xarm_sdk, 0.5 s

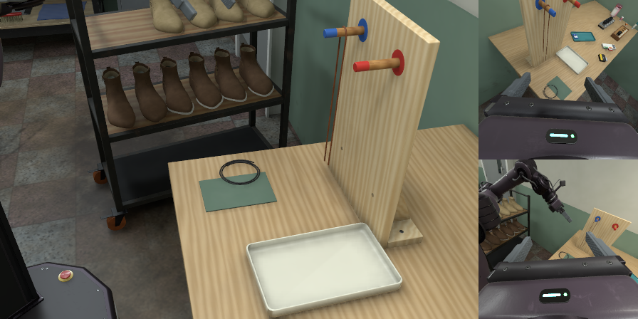R 314 77 1292, 10 98 -18, 95 -4 31, 110. L 408 418 1208, 80 0 -60, 9 -99 12, 110. Camera 1033 -237 1528, -52 61 -60, 76 64 0
right.set_servo_cartesian([314.2, 77.1, 1292.1, 119.5, -69.1, 146.2])
right.set_gripper_position(850)
left.set_servo_cartesian([408.1, 417.6, 1207.9, 168.7, -52.4, 14.2])
left.set_gripper_position(850)

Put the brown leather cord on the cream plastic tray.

right.set_servo_cartesian([314.0, 77.0, 1292.5, 119.5, -69.1, 146.2])
left.set_servo_cartesian([433.4, 419.0, 1199.4, 170.1, -51.9, 18.3])
left.set_gripper_position(541)
